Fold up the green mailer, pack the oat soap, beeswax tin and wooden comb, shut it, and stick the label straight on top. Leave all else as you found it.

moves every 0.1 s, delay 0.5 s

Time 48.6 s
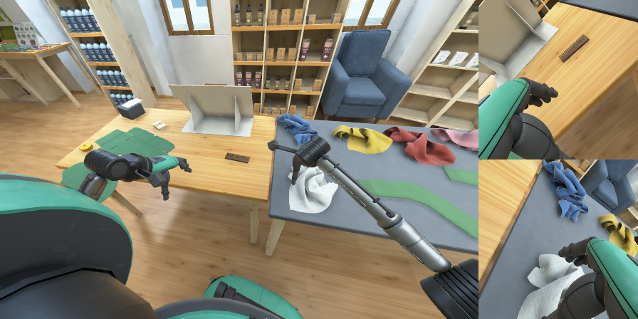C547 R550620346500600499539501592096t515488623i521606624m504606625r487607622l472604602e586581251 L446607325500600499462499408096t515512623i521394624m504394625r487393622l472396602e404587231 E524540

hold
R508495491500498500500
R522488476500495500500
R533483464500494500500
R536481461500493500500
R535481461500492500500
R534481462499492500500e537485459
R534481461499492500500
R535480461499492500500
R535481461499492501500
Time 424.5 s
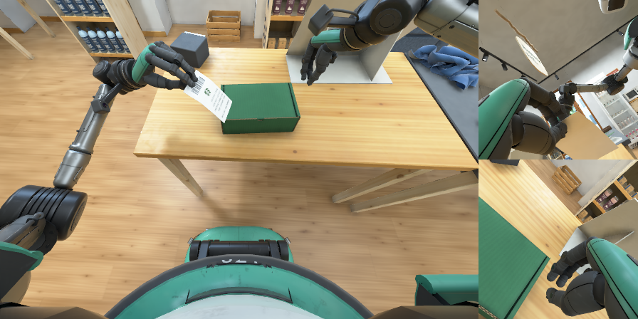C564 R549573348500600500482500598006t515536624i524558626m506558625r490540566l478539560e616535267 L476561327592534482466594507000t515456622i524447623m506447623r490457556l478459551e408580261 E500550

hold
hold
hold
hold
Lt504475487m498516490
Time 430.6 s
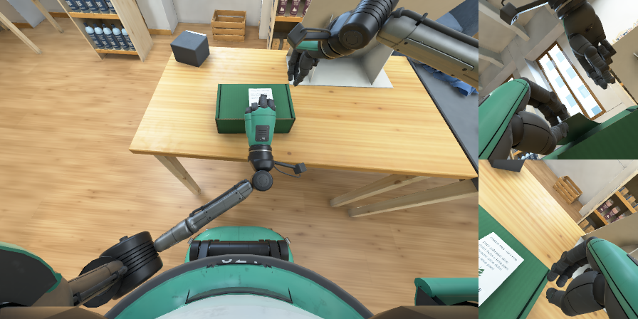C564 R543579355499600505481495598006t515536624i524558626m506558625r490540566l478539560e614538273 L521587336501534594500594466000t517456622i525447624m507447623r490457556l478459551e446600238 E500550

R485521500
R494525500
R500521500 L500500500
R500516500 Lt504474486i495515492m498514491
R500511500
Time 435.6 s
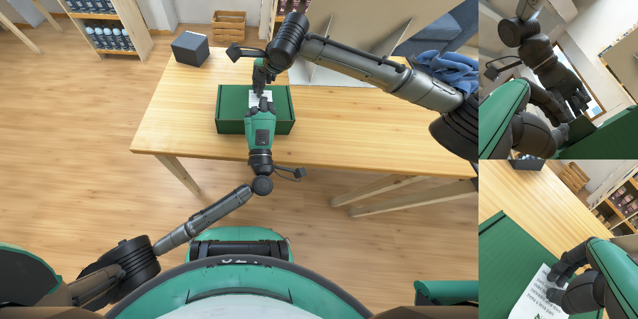C564 R518591357499600497489503599010t515533626i524558626m507559626r490540566l478539559e594545288 L521587333501534594500594466000t518457620i522444624m508443623r490457556l478459551e446600237 E500550

Ri501505500m500499499 L500501494r500499503
Ri501504500 L500501494r500500502
Rm500499499 L500501495l500500502
Ri500503501 Lr500501501
Ri500502501 Lr500500501
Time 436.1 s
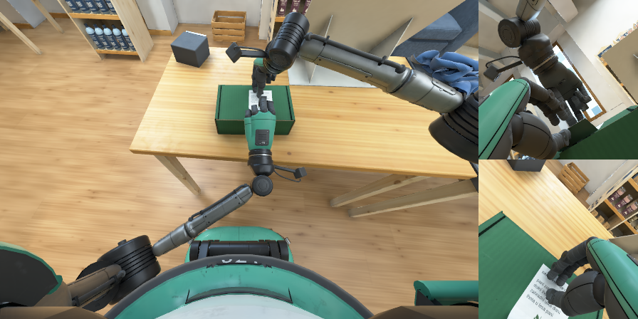C564 R518591357499600498489502599009t515535625i524560626m506559626r490540566l478539559e594545288 L521587333501534594500594466012t516467624i523439625m507439624r490460562l478460555e446600237 E500550

Lr500500501l501500501
Ri500501501
hold
Ri500501501
Ri500501500 L501501501
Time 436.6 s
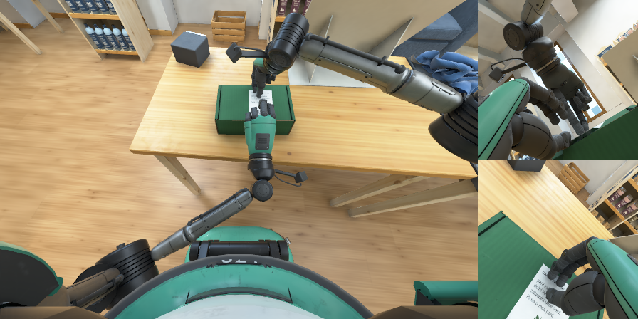C564 R518591357499600498489502599008t515536625i524560625m506558625r490540566l478539559e594545288 L521588330501534594500594466015t515468624i524438625m507438625r490460565l478461558e445600235 E500550

Ri501500500
Ri500499500
hold
hold
L487498486494502500500t500501500i500499500m500499500
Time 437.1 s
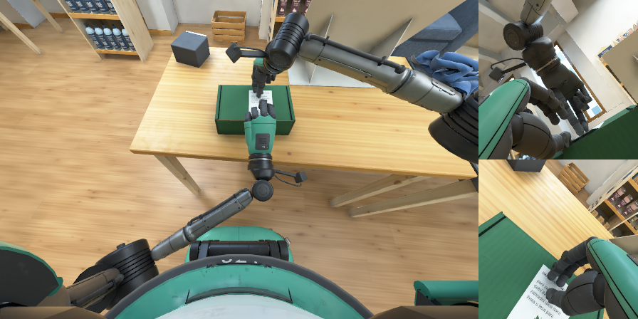C564 R518591357498600498489502599008t515536625i524559626m506558625r490540566l478539559e594545288 L521588331501534594500594466015t515468624i524438625m507438625r490460566l479461559e445600235 E500550

Ri500499500 L476497473489505501500
L478505469485507501500i500499500e468498467
L490517477483508502500e477497477
Ri499498499 L497531490482509502500
L499538500483508502500
L498533507489505501500
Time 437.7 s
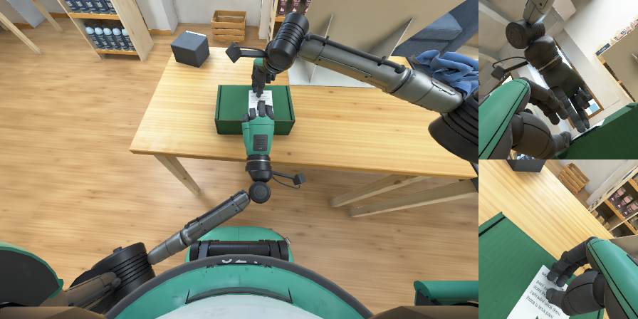C564 R518591357498600498489502599007t515536625i524558626m506558625r490540566l478539559e594545288 L516588325503541591498591459016t515469624i524438625m507437625r490460566l479461559e440600228 E500550

L499522509
L499510507
hold
L501500501
hold
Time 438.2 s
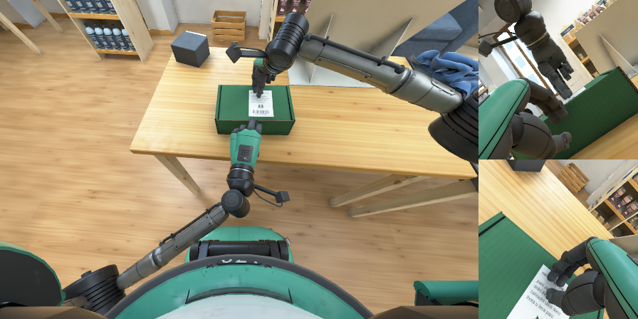C564 R518591357498600498489502599007t515536625i523558625m506558625r490540566l478539559e594545288 L514601320513563577490578438017t515469624i524437625m507437625r490460566l479461559e433599222 E500550

hold
R491499502498501499500
R483496504496501498500i500499500
R483501505497501498500
R492507502
R499509492i500501500
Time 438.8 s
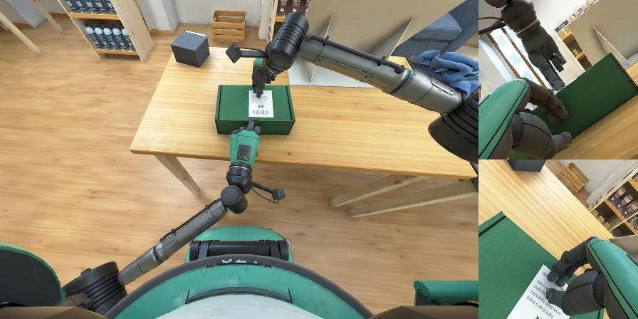C564 R518591357498600498489502599007t515536625i523558625m506558625r490540566l478539559e594546288 L514605322513564575489577437017t515469624i524437625m507437625r490460566l479461559e433599224 E500550

R500507481
R500507474i501502501
R500507472e511502494
R500507472e511501494
R500508472e509502494
